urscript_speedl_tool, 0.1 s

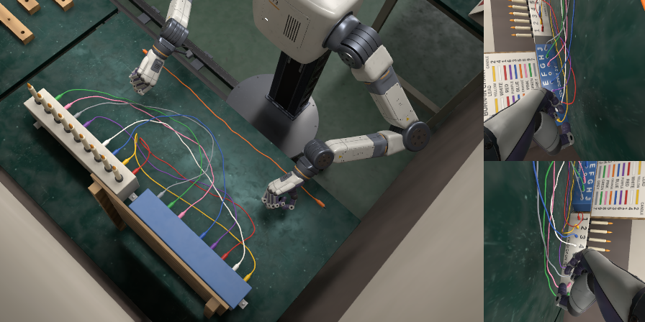R -238 1420 802, -76 65 -2, 3 1 -100, 9, tips 18 30 107, 18 64 108, 7 44 74, -9 40 66, -21 39 59. L 240 1419 371, 2 64 -76, 100 -4 -1, 9, tips 18 -30 107, 18 -64 108, 7 -44 74, -10 -40 66, -22 -39 59. Base. Camera 1490, 8 93 35, 100 -9 0

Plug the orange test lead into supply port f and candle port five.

speedl(in_tool([0.009, -0.194, -0.001, 0.47, 0.04, 0.49]), a=5) # right
rq_move(232) # right
set_thumb([0.000, 0.000, 0.000]) # right
set_index([0.000, 0.000, 0.000]) # right
set_middle([0.000, 0.000, 0.000]) # right
set_ring([0.000, 0.000, 0.000]) # right
set_little([0.000, 0.000, 0.000]) # right
speedl(in_tool([0.029, 0.182, -0.013, -0.45, 0.04, -0.46]), a=5) # left
rq_move(231) # left
set_thumb([0.000, 0.000, 0.000]) # left
set_index([0.000, 0.000, 0.000]) # left
set_middle([0.000, 0.000, 0.000]) # left
set_ring([0.000, 0.000, 0.000]) # left
set_little([0.000, 0.000, 0.000]) # left
set_base([0.000, 0.000, 0.00])
